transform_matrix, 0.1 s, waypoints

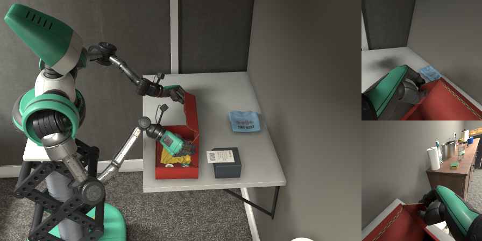R 557 -142 196, 77 27 -58, 32 -95 0, 0, tips 13 38 123, 22 49 124, 4 53 126, -10 43 56, -22 42 51. L 567 174 195, 70 -42 -58, -51 -86 0, 0, tips 16 -37 124, 22 -51 124, 7 -51 125, -10 -43 56, -22 -41 51. Base. Camera 376 -1496 1381, 8 79 -61, 100 -10 0
right matrix: 0.549 0.325 0.770 0.557 0.187 -0.946 0.265 -0.142 0.815 -0.001 -0.580 0.196; gripper: 0.000; thumb: 0.013 0.038 0.123; index: 0.022 0.049 0.124; middle: 0.004 0.053 0.126; ring: -0.010 0.043 0.056; little: -0.022 0.042 0.051
left matrix: 0.499 -0.509 0.702 0.567 -0.293 -0.861 -0.416 0.174 0.815 0.001 -0.579 0.195; gripper: 0.000; thumb: 0.016 -0.037 0.124; index: 0.022 -0.051 0.124; middle: 0.007 -0.051 0.125; ring: -0.010 -0.043 0.056; little: -0.022 -0.041 0.051
base: 0.000 0.000 0.000

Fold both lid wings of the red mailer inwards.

right matrix: 0.548 0.339 0.765 0.558 0.192 -0.941 0.279 -0.142 0.814 -0.006 -0.580 0.196; thumb: 0.018 0.059 0.114; index: 0.021 0.039 0.120; middle: 0.005 0.039 0.118
left matrix: 0.497 -0.514 0.699 0.566 -0.296 -0.858 -0.420 0.174 0.816 0.002 -0.579 0.195; thumb: 0.018 -0.045 0.122; index: 0.022 -0.046 0.122; middle: 0.006 -0.048 0.124; ring: -0.011 -0.042 0.056; little: -0.021 -0.041 0.052
